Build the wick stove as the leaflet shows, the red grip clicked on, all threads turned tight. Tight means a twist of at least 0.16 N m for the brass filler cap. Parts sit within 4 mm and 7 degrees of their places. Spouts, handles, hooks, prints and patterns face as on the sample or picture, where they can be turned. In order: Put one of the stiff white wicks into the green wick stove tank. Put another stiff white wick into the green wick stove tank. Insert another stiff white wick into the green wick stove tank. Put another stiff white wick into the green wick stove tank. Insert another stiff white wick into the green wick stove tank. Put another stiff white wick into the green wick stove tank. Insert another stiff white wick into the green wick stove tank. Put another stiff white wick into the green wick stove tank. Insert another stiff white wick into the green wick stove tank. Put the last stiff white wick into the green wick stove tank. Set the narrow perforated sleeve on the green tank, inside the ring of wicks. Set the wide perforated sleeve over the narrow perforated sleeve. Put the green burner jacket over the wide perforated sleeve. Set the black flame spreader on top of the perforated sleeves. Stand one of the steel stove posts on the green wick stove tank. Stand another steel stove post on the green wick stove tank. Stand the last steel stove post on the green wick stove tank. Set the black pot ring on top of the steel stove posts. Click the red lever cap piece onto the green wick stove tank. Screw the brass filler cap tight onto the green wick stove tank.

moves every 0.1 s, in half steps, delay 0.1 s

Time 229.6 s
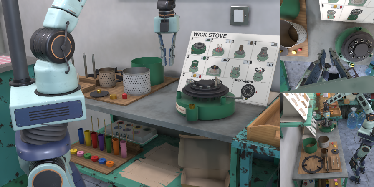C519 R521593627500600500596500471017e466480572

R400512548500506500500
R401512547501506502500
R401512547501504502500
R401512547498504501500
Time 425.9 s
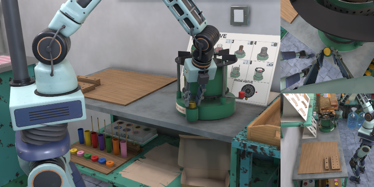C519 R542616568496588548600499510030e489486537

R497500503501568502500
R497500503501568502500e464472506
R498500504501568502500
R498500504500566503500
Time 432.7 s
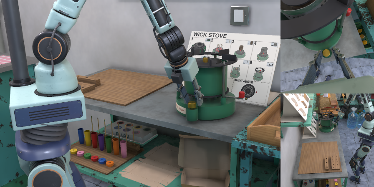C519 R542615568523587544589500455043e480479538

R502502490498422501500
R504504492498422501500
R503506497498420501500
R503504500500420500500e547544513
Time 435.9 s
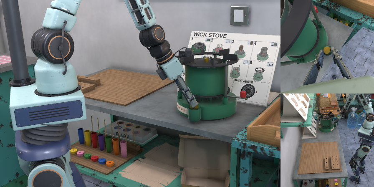C519 R540616569547588511520501402030e467476561

hold
hold
R501500502500498500500
R503502503500478500500
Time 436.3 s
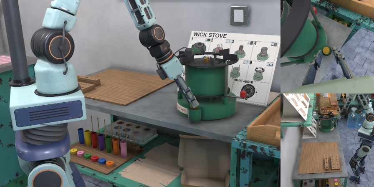C519 R541616568547587510520501402043e467476561

R501506504498450501500
R501508502498434501500e541502418
R504504502500434500500e538506420
R503502500500436500500
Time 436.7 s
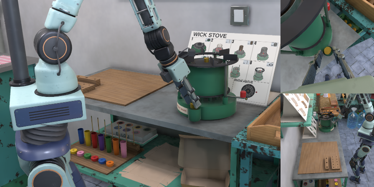C519 R541617569541588526554500416043e472476550

R503500497500432500500
R506500498500424500500
R505502496498418501500
R505502496498416501500
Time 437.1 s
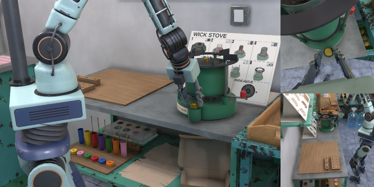C519 R543616569519587545592500461043e482480539

R505502496498416501500
R505502496500420500500
R506502501500418500500
R507502502500418500500
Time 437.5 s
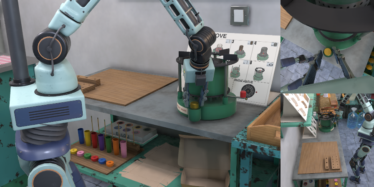C519 R544617568489588547598500522043e492489539

R504500502500436500500
R501500502500472500500
R498498501500494500485
R500500500
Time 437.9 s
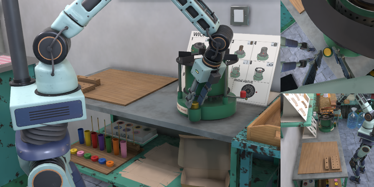C519 R544617568476588542587500549041e497494540

hold
hold
hold
hold
R497500500500516500500
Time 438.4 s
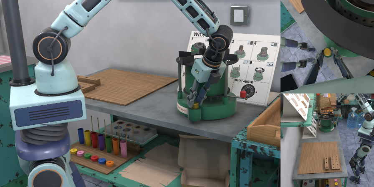C519 R545617568476588542587500549030e497494540

R494500499500544500500e475472497
R493500498500564500500
R492500499500570500500
R490500500500570500500
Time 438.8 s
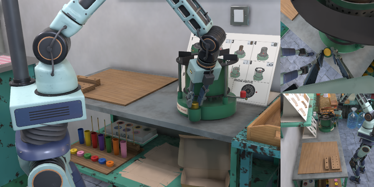C519 R544617568489588547597500523030e493489539

R490500500501570502500
R490500503500570503500
R490500503500570503500e459470510
R490500503500568503500e463474512
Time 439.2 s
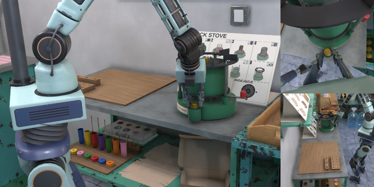C519 R543617568519587545593499464030e482480537

R488498504501566504500e469478510
R488500504503564503500e472482520
R487500506503558503500e473488550
R487502506501556504500e469492579
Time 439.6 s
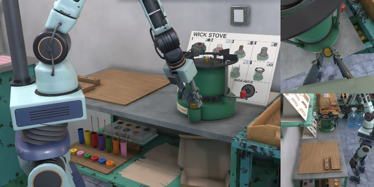C519 R543617569536587533569499428030e477477540

R485500507501558504500
R485502507500562503512
R487500506501548502500
hold
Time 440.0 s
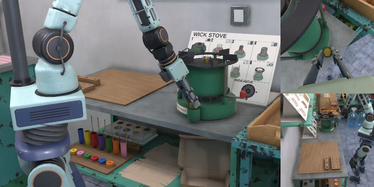C519 R542617569546588515532499405031e469476559

hold
hold
R501500502500480500500
R503500497500452500500e531494434
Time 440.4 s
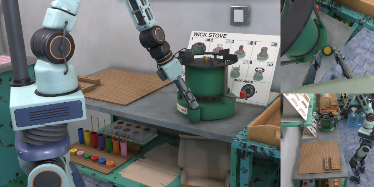C519 R540617570547588512525500403042e468476561

R505500493501434502500
R506498495501430502500
R506496498502432499500e531510444
R504500499500424500500
